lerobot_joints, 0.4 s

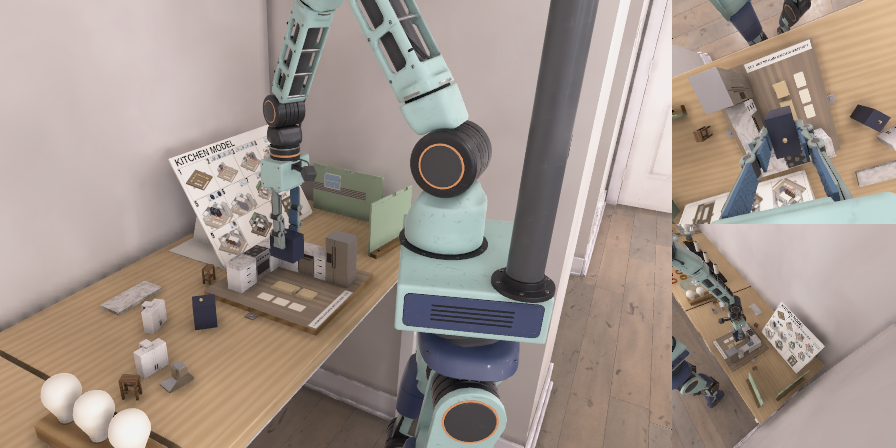R joints 20 27 -15 125 14 29 -20, 356 -211 146, 0 0 -100, 42 91 0, 39. Torso joints 454. Base. Camera 92 839 662, 13 -90 -41, -99 -15 1
{"j1.pos": 20.0, "j2.pos": 27.0, "j3.pos": -14.7, "j4.pos": 125.2, "j5.pos": 13.8, "j6.pos": 29.1, "j7.pos": -20.2, "grip.pos": 28, "t1.pos": 454.0, "forward.pos": 0.0, "left.pos": 0.0, "turn_left.pos": 0.0}

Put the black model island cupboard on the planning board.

{"j1.pos": 22.3, "j2.pos": 35.1, "j3.pos": -9.6, "j4.pos": 125.5, "j5.pos": 16.3, "j6.pos": 20.2, "j7.pos": -24.4, "grip.pos": 24, "t1.pos": 454.1, "forward.pos": 0.0, "left.pos": 0.0, "turn_left.pos": 0.0}
